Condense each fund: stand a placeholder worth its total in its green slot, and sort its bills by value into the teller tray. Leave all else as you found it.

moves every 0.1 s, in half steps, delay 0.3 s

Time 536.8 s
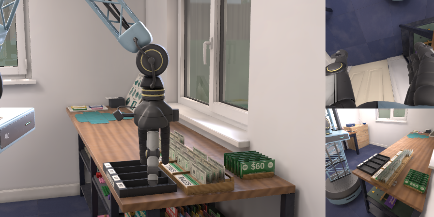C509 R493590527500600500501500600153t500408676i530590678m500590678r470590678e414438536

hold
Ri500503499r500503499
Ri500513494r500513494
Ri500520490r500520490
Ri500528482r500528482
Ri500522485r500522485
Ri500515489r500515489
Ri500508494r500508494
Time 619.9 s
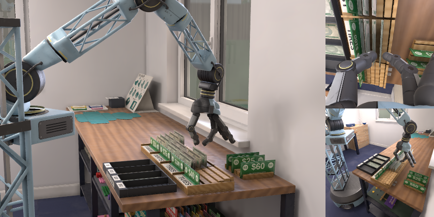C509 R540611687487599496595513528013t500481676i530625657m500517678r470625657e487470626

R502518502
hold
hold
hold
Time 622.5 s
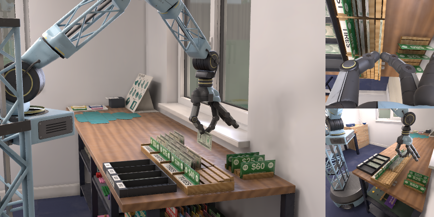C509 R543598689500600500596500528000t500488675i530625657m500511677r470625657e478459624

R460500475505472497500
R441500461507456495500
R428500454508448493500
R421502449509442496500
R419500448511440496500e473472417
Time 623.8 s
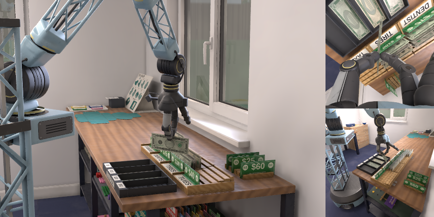C509 R506599666499599516532485594000t500488675i530625657m500511677r470625657e465446589

R433532461509450508500
R446558476507460508500
R466576495505476505500
R481582510503490503500e562556517
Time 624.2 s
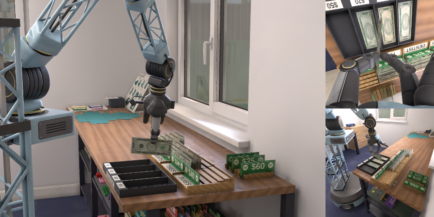C509 R489600656489597520490479597000t500488675i530625657m500511677r470625657e462450569

R490574518505498503500e557556518
R496560520507502504500e547552508
R498546508512502502500
R501536494514500503500
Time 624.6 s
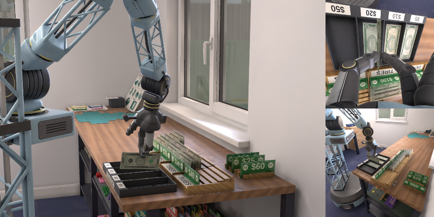C509 R480615654481596521472474592000t500488675i530625657m500511677r470625657e473462565

R507526477516500503500
R511518470514500503500
R509508475510500502500
R504502491
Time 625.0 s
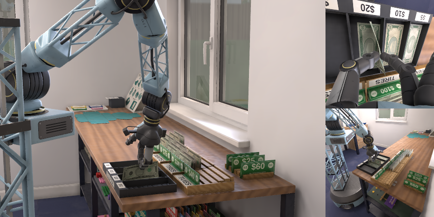C509 R480626656478593529473466590000t500488675i530625657m500511677r470625657e481474562

hold
hold
hold
Rt500497501m500502501
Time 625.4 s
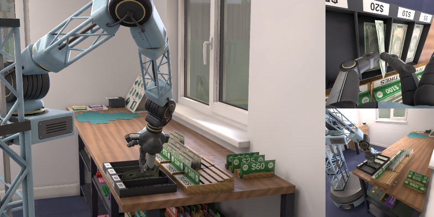C509 R481628652477591535473459587000t500488675i530625657m500511677r470625657e479482550

R500496498t500492501m500506501
R502472488498502500500t500491500m500508501
R508444479497504495500t500494500m500505500e455454480
R515416479490512488500t500498500e433424486
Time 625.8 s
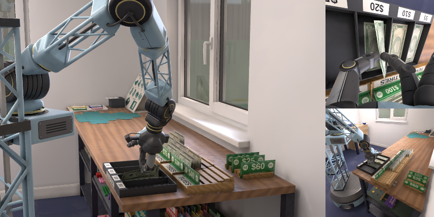C509 R481628652477591535473459587000t500487676i530625657m500511678r470625657e479481550

R524402483484522480500e420406501
R536420504481534482500e441404545
R544456526482544490500e476416593
R552478544484548497500e498432616
